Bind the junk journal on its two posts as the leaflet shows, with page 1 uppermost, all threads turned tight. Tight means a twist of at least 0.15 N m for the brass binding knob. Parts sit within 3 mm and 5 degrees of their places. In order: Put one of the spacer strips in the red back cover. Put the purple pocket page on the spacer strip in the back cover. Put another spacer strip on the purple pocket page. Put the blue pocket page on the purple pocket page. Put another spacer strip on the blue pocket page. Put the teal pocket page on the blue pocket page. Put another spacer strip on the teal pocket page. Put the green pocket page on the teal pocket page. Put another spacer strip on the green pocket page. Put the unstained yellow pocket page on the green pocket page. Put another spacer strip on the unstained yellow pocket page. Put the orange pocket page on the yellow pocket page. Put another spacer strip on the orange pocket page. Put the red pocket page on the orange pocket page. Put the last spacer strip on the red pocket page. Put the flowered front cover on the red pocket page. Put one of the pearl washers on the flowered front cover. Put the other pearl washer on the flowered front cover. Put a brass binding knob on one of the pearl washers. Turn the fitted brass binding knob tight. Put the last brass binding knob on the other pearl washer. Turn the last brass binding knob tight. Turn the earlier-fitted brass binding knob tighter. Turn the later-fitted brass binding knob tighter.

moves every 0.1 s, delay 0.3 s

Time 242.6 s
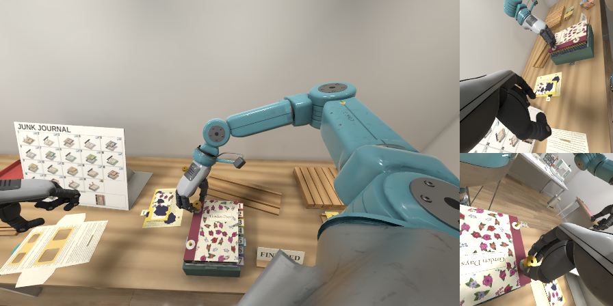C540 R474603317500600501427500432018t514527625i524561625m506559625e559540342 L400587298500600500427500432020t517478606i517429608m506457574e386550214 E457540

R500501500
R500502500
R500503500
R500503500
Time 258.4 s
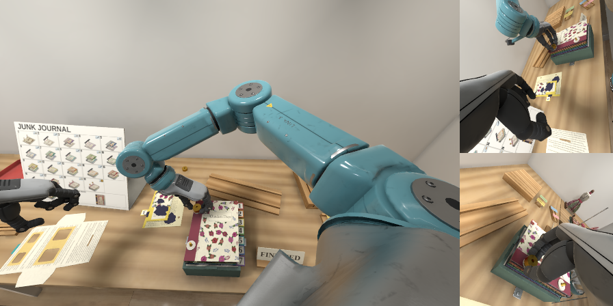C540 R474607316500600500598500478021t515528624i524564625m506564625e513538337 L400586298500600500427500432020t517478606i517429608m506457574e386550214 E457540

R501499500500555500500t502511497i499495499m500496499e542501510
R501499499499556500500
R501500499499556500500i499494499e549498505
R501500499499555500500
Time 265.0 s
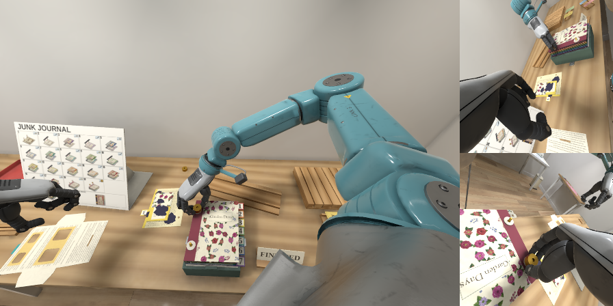C540 R475608317501600500408501462017t513531624i523564625m506563624e562535341 L400587298500600500427500432020t517478606i517429608m506457574e386550214 E457540

R499499499501524501500
hold
hold
R499499498500500500500
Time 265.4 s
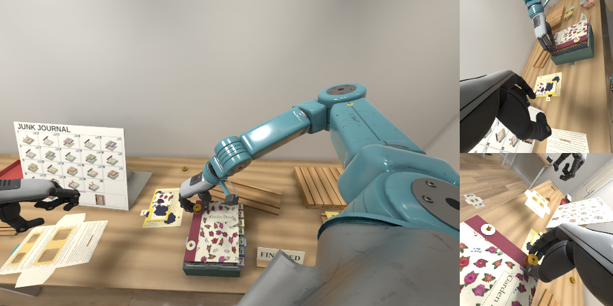C540 R475608316501600500401501511017t513531624i523564625m506563624e564541341 L400586298500600500427500432020t517478606i517429608m506457574e386550214 E457540

hold
hold
R500499499501493500500t504510498
R500500499501485500500t502504499i500498499m500499499
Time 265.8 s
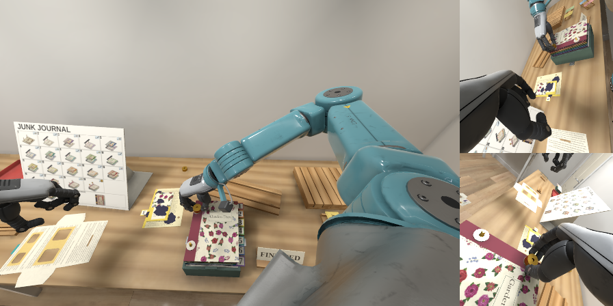C540 R475607316500600500402500521018t514531624i523564625m506563624e563542341 L400586298500600500427500432020t517478606i517429608m506457574e386550214 E457540

R500500498500475500500t499500500i500501500m500501500
R500500498500467500500t499499500e498485500
R500500499500465500500t500498500i500501500m500502500
R500500500500466500500i500501500
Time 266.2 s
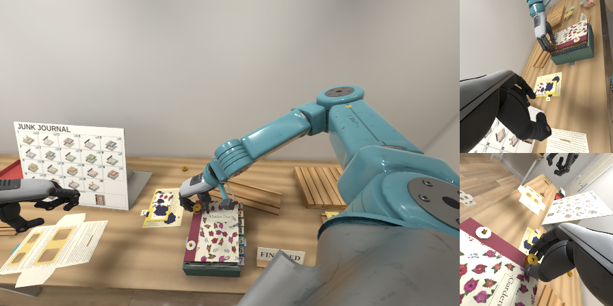C540 R475608317500600500401500511018t515530624i524564625m506563624e564541341 L400586298500600500427500432020t517478606i517429608m506457574e386550214 E457540

R500500500500464500500
R500499500500461500500e485513504
R500500499500458500500
R500500500499452500500t500498500
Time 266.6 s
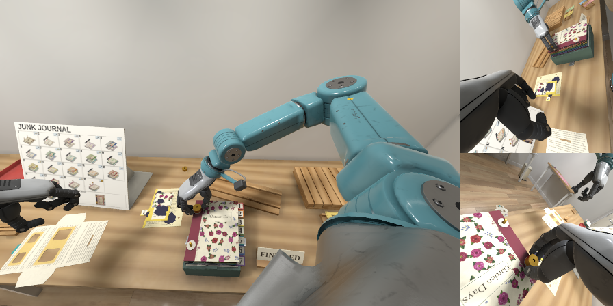C540 R475608316500600500407500464022t514528624i524566625m506565624e562536341 L400587298500600500427500431020t517478606i517429608m506457574e386550214 E457540

R499499500500447500500
R500500499500445500500m500500501e452505502
R500500499500445500500
R500500500500444500500t501500500i500501500m500501501e451500495
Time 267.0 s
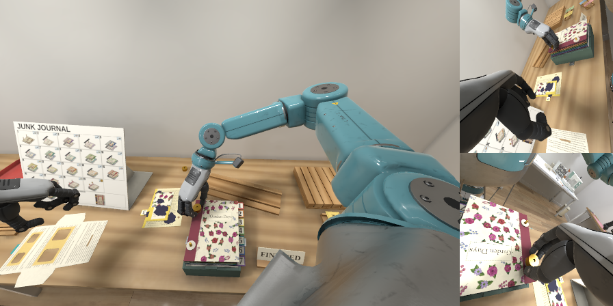C540 R475607316500600500446500416023t514528624i524566625m506566624e553541343 L400586298500600500427500431020t517478606i517429608m506457574e386550214 E457540

R500501500501444500500
R500500500501445500500m500501500e456493490
R500501500501445500500
R500500501501444500500e467491489
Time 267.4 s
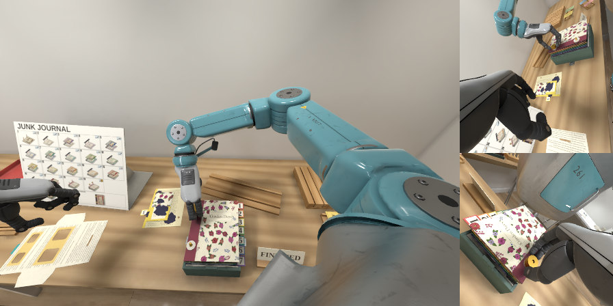C540 R475607316500600499524499403025t514526624i524566625m506566625e533543343 L400586298500600500427500432020t517478606i517429608m506457574e386550214 E457540

R500500501501447500500
R500500501501459500500
R500500500501472500500e489490495
R501500500501486500500
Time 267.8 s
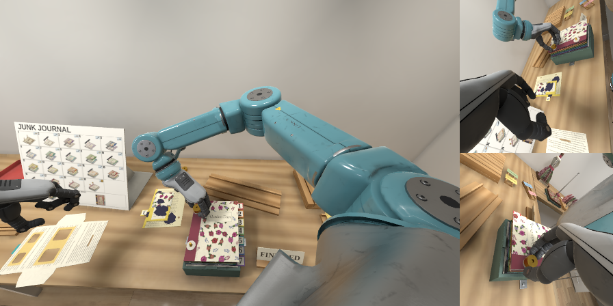C540 R474608316500600499588500452026t515526624i524567625m506567625e516541339 L400587298500600500427500432020t517478606i517429608m506457574e386550214 E457540

R500500500
R500501500500500500500
R500500500500500500500
R500500500t500503500i500498500m500497500
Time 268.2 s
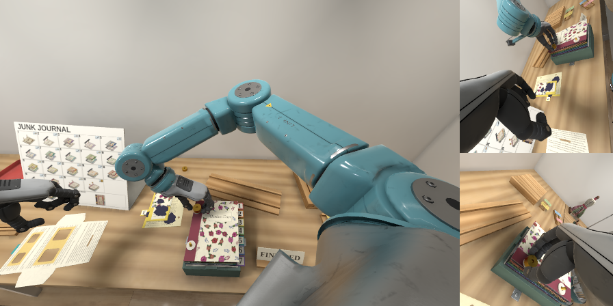C540 R475607316500600500600500495026t515526624i524567625m506567625e511537336 L400587298500600500427500432020t517478606i517429608m506457574e386550214 E457540

R500500500500503500500t500505500i500496500m500496500
R500500500500510500500t501500500
R500500500500528500500t500502499i500501500m500501500
R501500500500545500500t501506498i500500499m500499499e516504507
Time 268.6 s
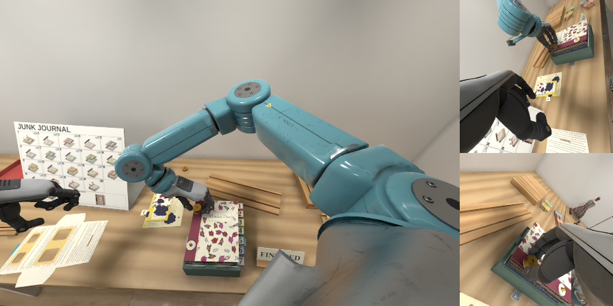C540 R475607316500600500600500495024t515527624i524566625m506566625e511537336 L400586298500600500427500432020t517478606i517429608m506457574e386550214 E457540

R501500501500553500500t501512497i499497499m500497498
R500500501500555500500t502513497i499496499m500496498e532503511
R501500500499556500500
R502500500499556500500i500496499m500497499e544501511
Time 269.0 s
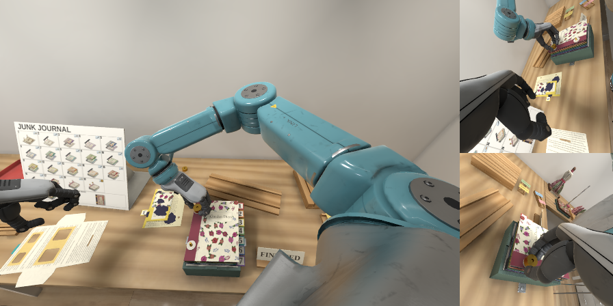C540 R474608316500600500586500449020t514529624i524565625m506564624e515539338 L400587298500600500427500431020t517478606i517429608m506457574e386550214 E457540

R502500499500555500500i500495499
R501500499500555500500e550498505
R502500499500555501500i499496499
R502500499500555501500t504511497e548493498
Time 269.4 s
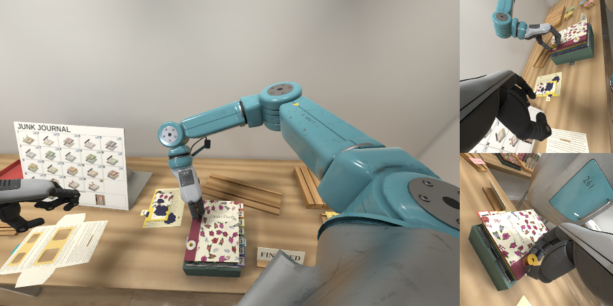C540 R474607316500600500521500402018t513531624i524564625m506562624e530540342 L400586298500600500427500431020t517478606i517429608m506457574e386550214 E457540

R501500498499551500500
R501501498499548500500
R501500498500542501500
R501500498500536501500
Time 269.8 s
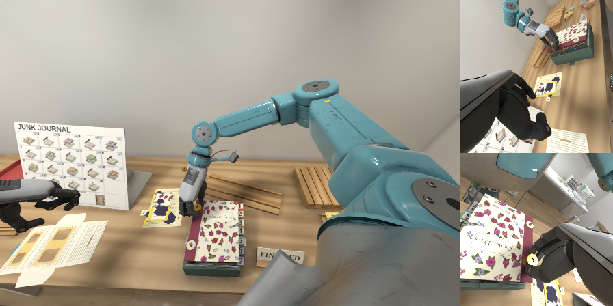C540 R474608317501600501444501417017t513531624i524564625m506562624e550539343 L399587298500600500427500432020t517478606i517429608m506457574e386550214 E457540

R501501497500534500500
R501500497500534500500e511513497
R500500498500534501500
R500500498500535501500
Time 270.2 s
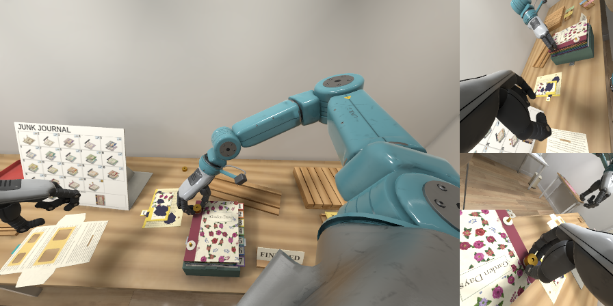C540 R475608317501600500407501463017t514531623i524564625m506562624e561535342 L399587298500600500427500432020t517478606i517429608m506457574e386550214 E457540

R499500498500529501500
R499500498500515501500
hold
R499500498501500500500
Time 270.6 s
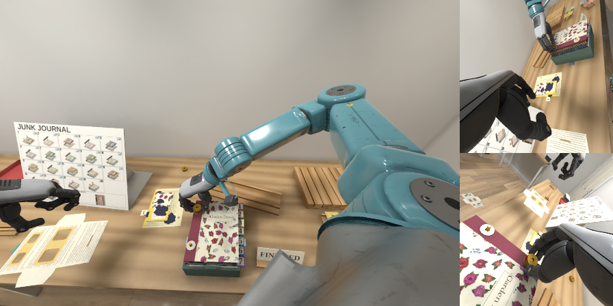C540 R475608317501600500401501513017t513531623i523564625m506562624e564540341 L399587298500600500427500432020t517478606i517429608m506457574e386550214 E457540

hold
Rt505511498i499495499m500497500
R500500500500500500500
hold
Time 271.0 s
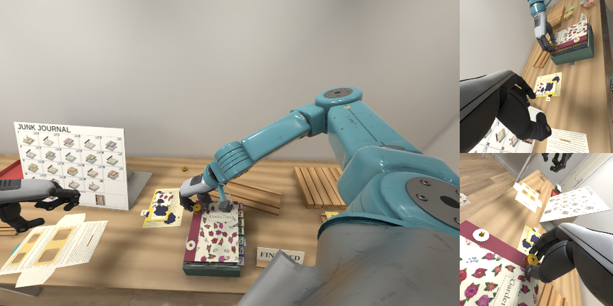C540 R475608317500600500402500521017t513531623i523564625m506562624e564542341 L399587298500600500427500432020t517478606i517429608m506457574e386550214 E457540

hold
hold
R499500498500492500500t502507498i500496499m500498499
R499500498500485500500t500502500i500499500m500499500
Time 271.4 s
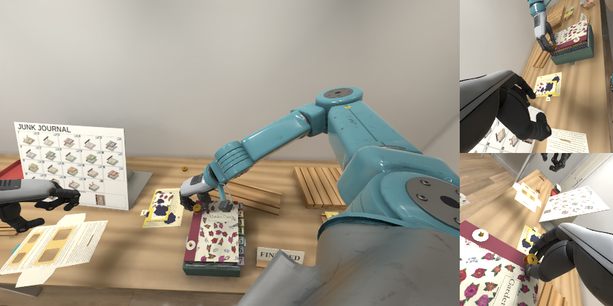C540 R475608317500600500402500522017t515531624i523565625m506562625e564542341 L399587298500600500427500432020t517478606i517429608m506457574e386550214 E457540

R500501497500475500500t500499500i500501500m500501500
R500501497500468499500t500499500i500502500m500502500e497485501
R500501498500465500500t501498500i500502500m500502500
R500500500500465500500i500502500m500501500
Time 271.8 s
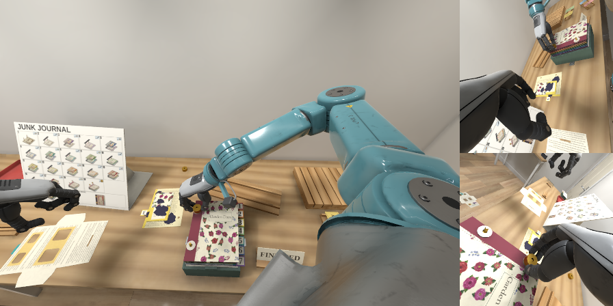C540 R475608317500600500400500507019t514530624i524565625m506562625e565541341 L399587298500600500427500432020t517478606i517429608m506457574e386550214 E457540

R499500501500464500500i499500500m500501500e487504503
R499499500500462500500i500499500e485513504
R500500499499458501500
R500500500500452500500
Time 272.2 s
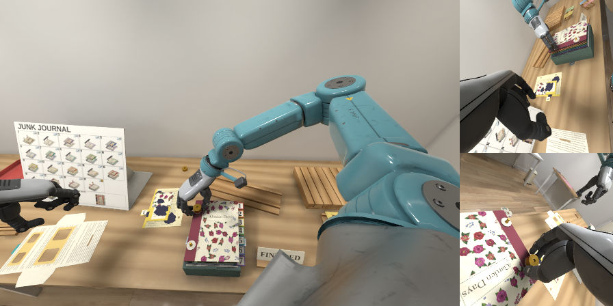C540 R475608316501600500410501457023t515528624i524567625m506566625e562536341 L400586298500600500427500432020t517478606i517429608m506457574e386550214 E457540

R500499500500447500500t500498500m500501500
R500500499500445500500i500501500e452505501
R499500499500445500500
R499500500500444500500m500501500e449500495
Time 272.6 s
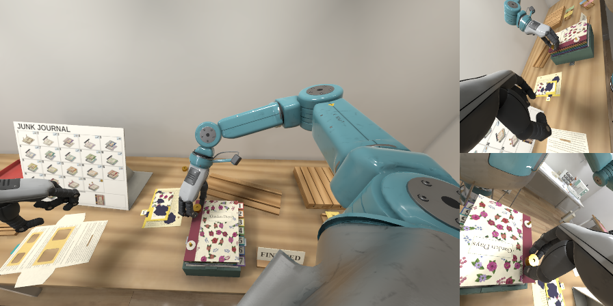C540 R475607316500600500455501411023t515528624i524566625m506566625e553541343 L400586298500600500427500431020t517478606i517429608m506457574e386550214 E457540

R500501500500444500500
R500500501501445500500e456492491
R501500500502445500500
R500500501502444500500e467492489
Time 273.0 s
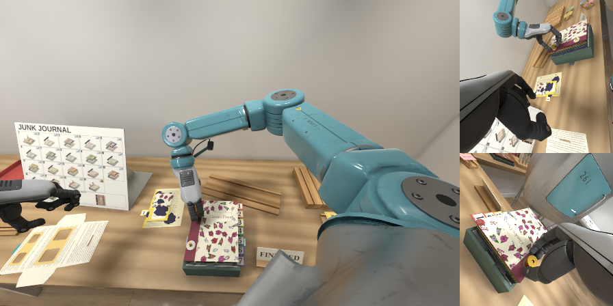C540 R474608316500600499534499406026t515526624i524567625m506567625e532544343 L399587298500600500427500432020t517478606i517429608m506457574e386550214 E457540

R500501500501447500500
R500500500500459500500e483493493
R500500500500472500500e489490495
R500500501501486500500
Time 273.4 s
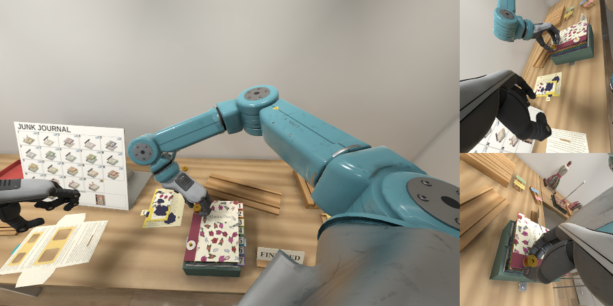C540 R474608316500600500592500461026t515526624i524567625m506567625e516541339 L400587298500600500427500432020t517478606i517429608m506457574e386550214 E457540

hold
R500500500500500500500
hold
Rt500504500i500497500m500497500
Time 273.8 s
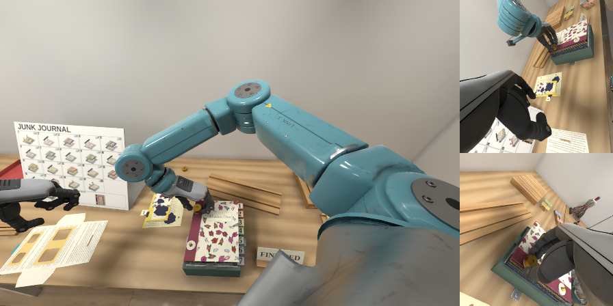C540 R474607316500600500600500495026t515526624i524567625m506567625e511538336 L400587298500600500427500432020t517478606i517429608m506457574e386550214 E457540

R500501500500503500500t500505500i500495500m500496500
R500501500500509500500m500496500
R501500500500528500500t500503499i500500499m500501500e509502504
R501500500500546500500t501508498i500499499m500499499
R501500500500554500500t502513496i499496498m500497498e525505510
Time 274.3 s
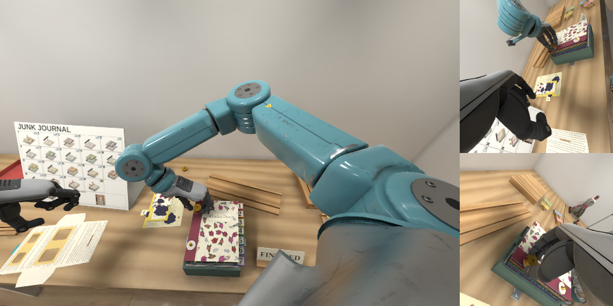C540 R474608316500600500600500492021t515528625i524564625m506564625e511538336 L400587298500600500427500432020t517478606i517429608m506457574e386550214 E457540

R501500500500555500500t503512497
R501500500499555500500t504512497i499494499m500496499e538503511
R502500500499555500500
R502500500500556500500m500498500e548499508
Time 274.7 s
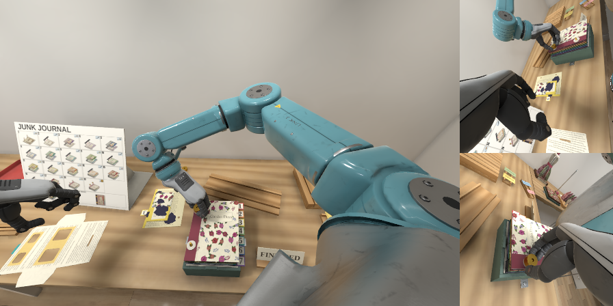C540 R474608316500600501574501433018t513530624i524564625m506563624e518540339 L400587298500600500427500432020t517478606i517429608m506457574e386550214 E457540

R502500499500556500500
R502500499500555500500e551496502
R502500499499554501500
R501500499499551501500e542491496
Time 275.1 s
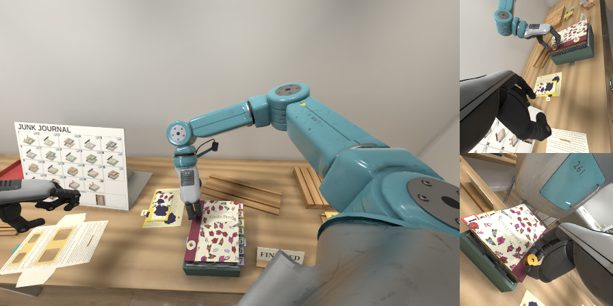C540 R474608317500600501501501400017t513530624i524563625m506562624e535541343 L399587298500600500427500432020t517478606i517429608m506457574e386550214 E457540

R501501499500548500500e531485495
R501501498500543500500
R501500497500537501500
R501500497499533501500t506512497m500497499e517504497
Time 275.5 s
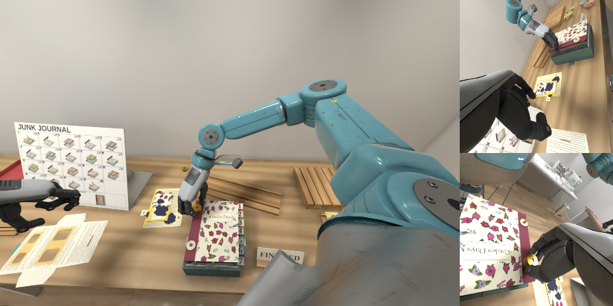C540 R474608317501600500431501428017t513531624i524564625m506562624e554539343 L399587298500600500427500432020t517478606i517429608m506457574e386551214 E457540

R501500497499533500500e513519497
R501500498500535500500
R500500498501536500500
R499500497501529501500
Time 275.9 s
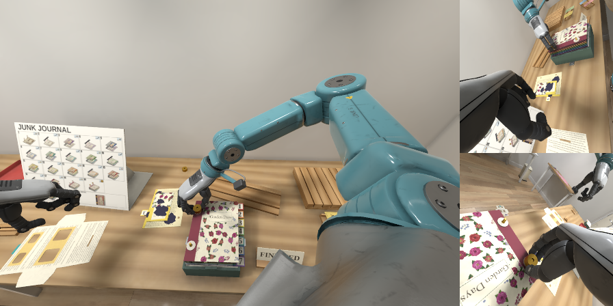C540 R475608317500600500403500475017t513531624i524564625m506562624e562535341 L399587298500600500427500432020t517478606i517429608m506457574e386550214 E457540

R499500498500515501500
hold
hold
R500500500500500500500
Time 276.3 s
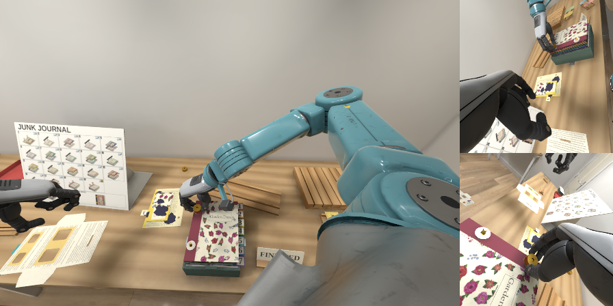C540 R475608317500600500402500520017t514531624i524564625m506562624e564542341 L399587298500600500427500431020t517478606i517429608m506457574e386550214 E457540

hold
hold
hold
R499500498501493500500t504510497
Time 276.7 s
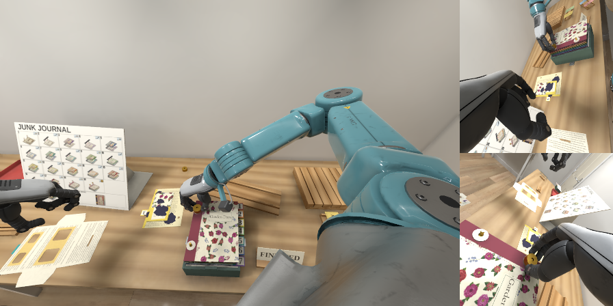C540 R475608317500600499402500521017t515531624i524564625m506562624e564542341 L399587298500600500427500432020t517478606i517429608m506457574e386550214 E457540

R499500497501485500500t502505499i500497499m500499499
R499500497500475500500t499500500i500501500m500501500
R500501497499467500500t500499500i500501500e497485500
R500500498500465500500t500499500i500502500m500502500
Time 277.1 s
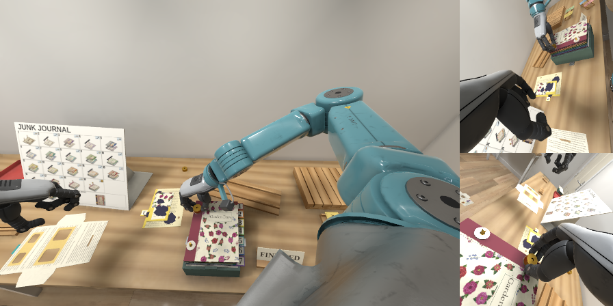C540 R475608317500600500401500515017t516531624i524564625m506562624e564542341 L399587298500600500427500432020t517478606i517429608m506457574e386550214 E457540

R500500500500466500500t501498500i500503500m500502500
R500500501500465500500i500502500e488504503
R499500501500462500500t500498500e486514504
R499499499500458500500
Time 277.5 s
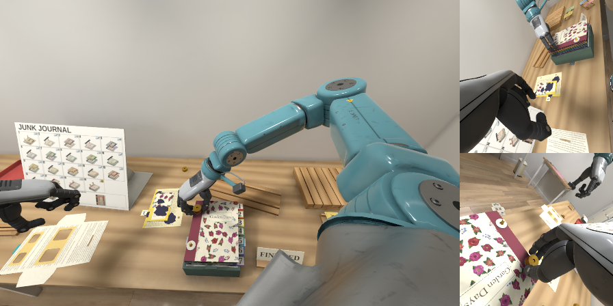C540 R475608316500600500405500469022t515529624i524566625m506565624e563537341 L399587298500600500427500432020t517478606i517429608m506457574e386550214 E457540

R500499499499452500500m500501500
R500500499499447500500
R500500499500445500500m500501501e453506502
R500500500500444501500m500501501
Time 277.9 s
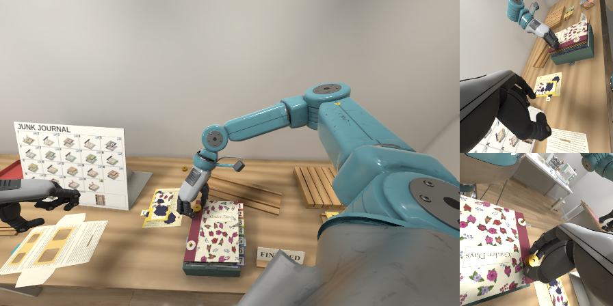C540 R475608316501600501438501422025t515527624i524567625m506566624e557540343 L400587298500600500427500431020t517478606i517429608m506457574e386550214 E457540

R499500500500444500500e450500495
R500501500501444500500
R500500500502445500500e455491490
R500501500501445500500
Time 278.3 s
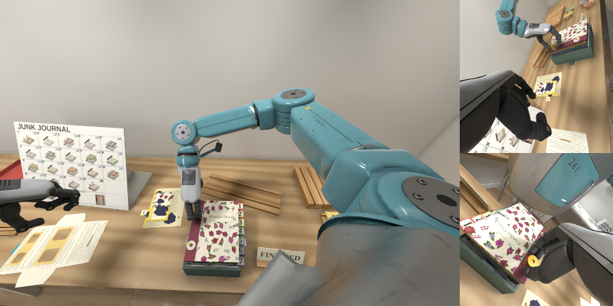C540 R475608316499600499514499401026t515526624i524567625m506567625e538544344 L400587298500600500427500431020t517478606i517429608m506457574e386550214 E457540

R500500501501444500500e467492489
R500500501501447500500
R500500501501459500500
R500500500501472500500e489490495
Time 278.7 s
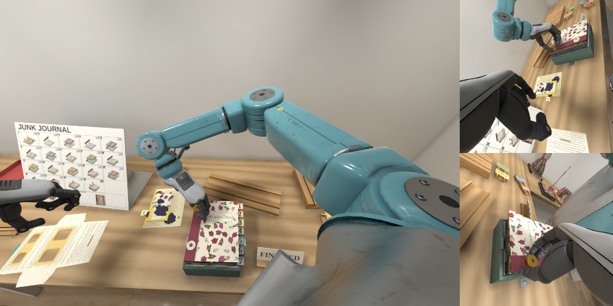C540 R474608316500600499582500443026t515526625i524567625m506567625e520542340 L399587298500600500427500432020t517478606i517429608m506457574e386550214 E457540

R500500500501485500500
R500500500
hold
hold
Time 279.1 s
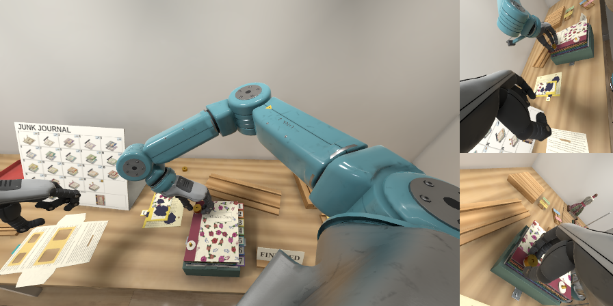C540 R474608316500600500600500494026t515526625i524567625m506567625e511539337 L399587298500600500427500432020t517478606i517429608m506457574e386550214 E457540

R500500500500503500500t500504500i500497500m500496500
R500500500500508500500t500505500i500495500m500495500
R500500500500526500500t500502500i500499500m500499500e509502504
R501500501500545500500t500505499i500500499m500499499
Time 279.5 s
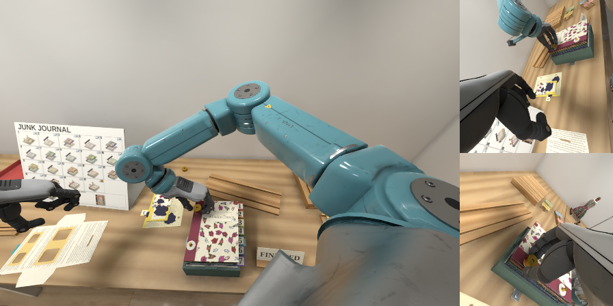C540 R474608316500600500600500495026t515526625i524567625m506567625e511538336 L399587298500600500427500432020t517478606i517429608m506457574e386550214 E457540

R501500501500554500500t501509497i499498499m500498498e525505510
R501501500499555500500t501513496i499496499m500495498
R501500500499555500500i499496499e537502511
R501500500500556500500t502512497i500495499
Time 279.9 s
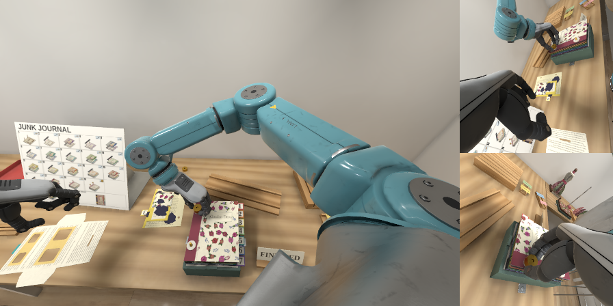C540 R475608316500600500587500451020t514529624i524565625m506564625e515540338 L399587298500600500427500431020t517478606i517429608m506457574e386550214 E457540

R501500499500556500500t503512497e547499508
R501500499500555500500
R501500499500555501500i499496499
R501500499500555501500e549494499
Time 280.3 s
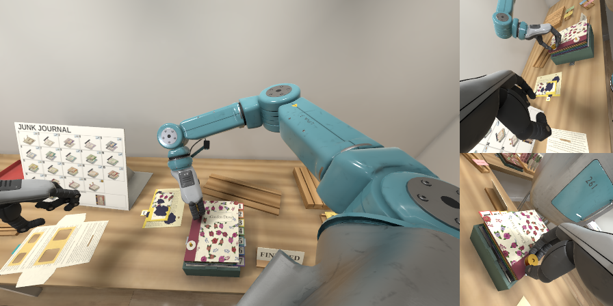C540 R474608317500600501523501403018t513530624i524563625m507563624e529541342 L399587298500600500427500432020t517478606i517429608m506457574e386550214 E457540

R501500499499552501500
R501500499499549500500e532486495
R501500499500543500500
R501500499500537501500
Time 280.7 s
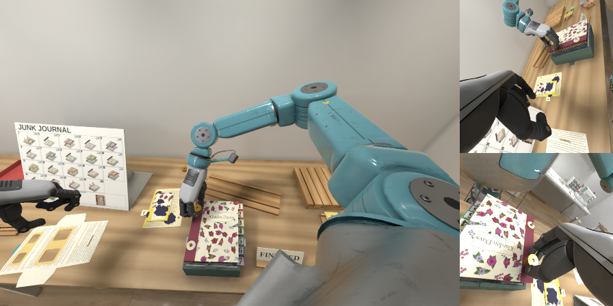C540 R474609317500600501446501416018t514531624i524563625m507563625e550540344 L399587298500600500427500432020t517478606i517429608m506457574e386551214 E457540

R501500498500534501500e517503497
R500500498500534500500e515517498
R500500498500535500500
R500500499500535501500
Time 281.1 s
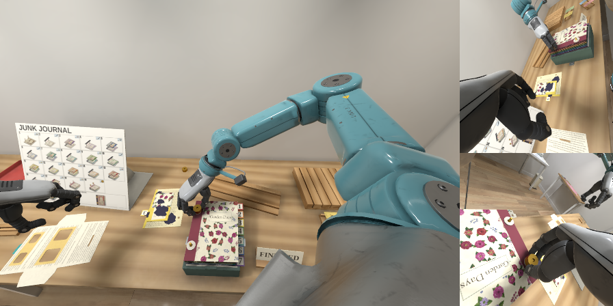C540 R475609317501600500408501462018t514531624i524564625m507563625e560535342 L399588298500600500427500432020t517478606i517429608m506457574e386551215 E457540

R499500499500530501500
R499500499500517501500
hold
hold
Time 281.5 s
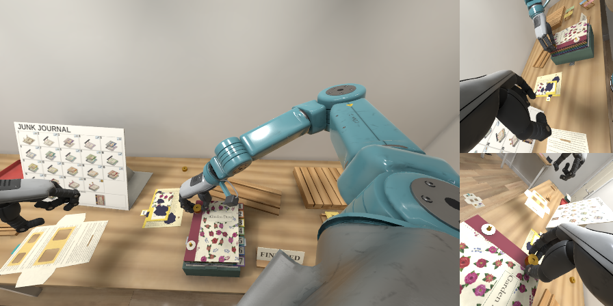C540 R475608317501600500401501511018t514531624i524564625m507563625e564540341 L399587298500600500427500431020t517478606i517429608m506457574e386550214 E457540

R499500499501493500500t503509498
R500500499500485500500t501504499i500498499m500498499
R500500499500476499500t499500500i500501500m500501500
R500500499500468499500t499499500e499485501
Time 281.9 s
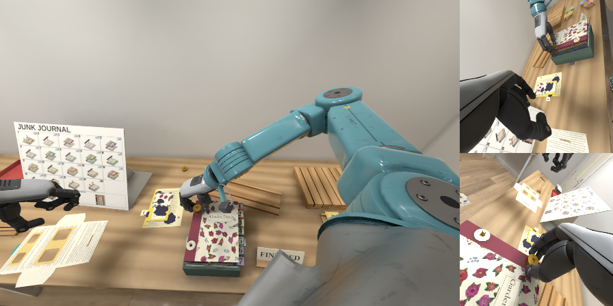C540 R475608316500600500402500519018t514531624i524564625m507563625e564542341 L399587298500600500427500431020t517478606i517429608m506457574e386550214 E457540

R500500499500465500500t500498500i500502500m500502500
R500500501500466501500t500498500i500502500
R500500501500465500500m500501500
R500500500500462500500i500499500e485513503
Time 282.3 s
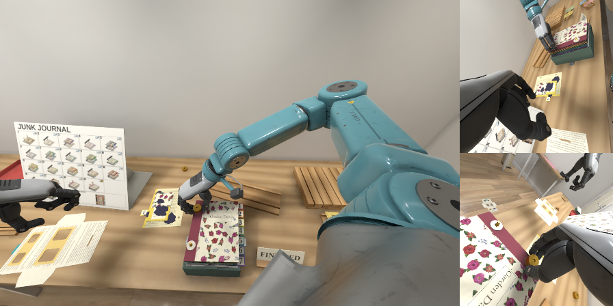C540 R475608316501600500402501481021t514529624i524565625m506565625e564538341 L400587298500600500427500432020t517478606i517429608m506457574e386550214 E457540

R499500499500458500500i500499500
R500500499499452500500t500499500i500500501m500501500
R500500499500447500500i500501500
R499500499500445500500t501499500i500501500e453504502
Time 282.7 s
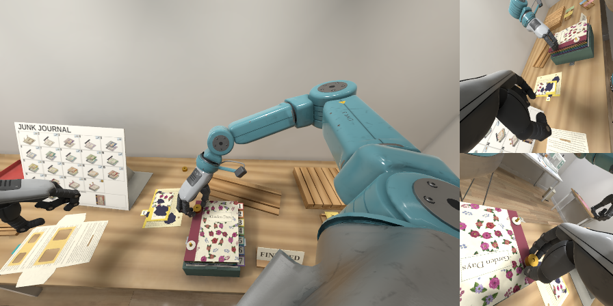C540 R475609317500600500425501434023t514528624i524566625m506566625e559539342 L399587298500600500427500432020t517478606i517429608m506457574e386551214 E457540

R500500499500444500500t501499500
R500499500500444500500e450500496
R500500500501445500500
R500500501501445500500e456492491
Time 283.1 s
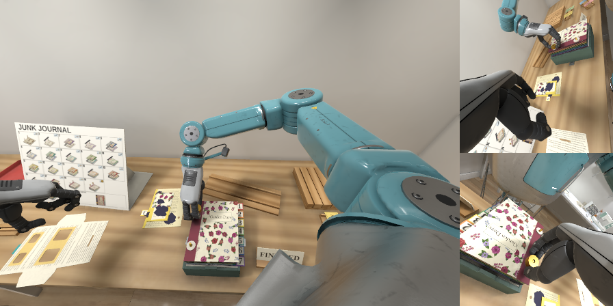C540 R474609316500600500493500400025t514527624i524567625m507567625e543544344 L399587298500600500427500432020t517478606i517429608m506457574e386551214 E457540

R500500501501444500500
R500500501501444500500e467492489
R500501500501448500500
R500500500501458500500e482493492
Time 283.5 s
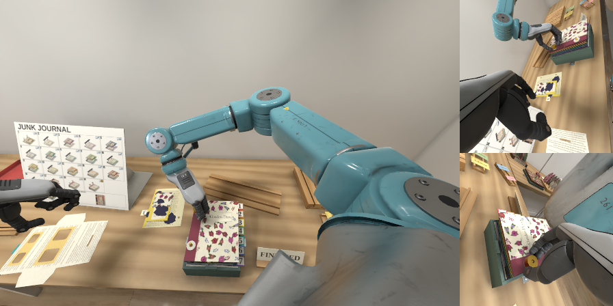C540 R475608316500600499568499427026t515526624i524567625m507567625e524542341 L400587298500600500427500431020t517478606i517429608m506457574e386550214 E457540

R500500500501471500500e488489494
R500500500501486500500i500501500
R500500500500496500500
hold
